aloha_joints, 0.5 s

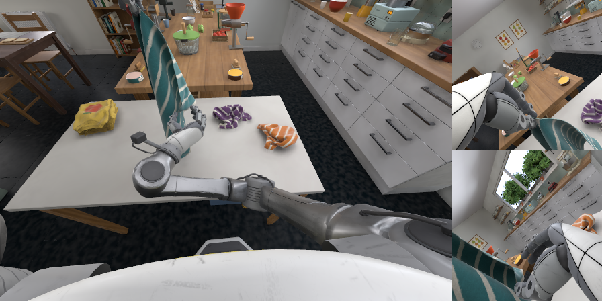R joints 40 -8 -67 100 -62 -115 152, 531 95 1095, 97 23 -7, 23 -97 0, 41, tips 14 22 134, 25 79 135, 7 80 135, -11 80 131. L joints 87 62 -37 123 70 -96 64, 605 160 1340, 26 -5 -97, -95 18 -26, 0, tips 17 -44 136, 26 -56 136, 6 -53 136, -12 -51 131. Torso joints 722. Base. Camera 129 -4 1412, 60 -5 -80, -9 -100 0
[1.512, 1.084, -0.654, 2.152, 1.224, -1.681, 1.113, 0.00, 0.017, -0.044, 0.136, 0.026, -0.056, 0.136, 0.006, -0.053, 0.136, -0.012, -0.051, 0.131, 0.695, -0.135, -1.161, 1.748, -1.083, -2.013, 2.650, 0.40, 0.014, 0.022, 0.134, 0.025, 0.079, 0.135, 0.007, 0.080, 0.135, -0.011, 0.080, 0.131, 0.722, 0.000, 0.000, 0.000]

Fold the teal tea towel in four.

[1.513, 1.084, -0.654, 2.152, 1.224, -1.681, 1.113, 0.00, 0.020, -0.065, 0.127, 0.022, -0.042, 0.130, 0.006, -0.046, 0.132, -0.012, -0.052, 0.131, 0.710, -0.143, -1.145, 1.755, -1.083, -2.016, 2.626, 0.34, 0.014, 0.024, 0.134, 0.025, 0.078, 0.135, 0.007, 0.077, 0.135, -0.011, 0.078, 0.131, 0.722, 0.000, 0.000, 0.000]
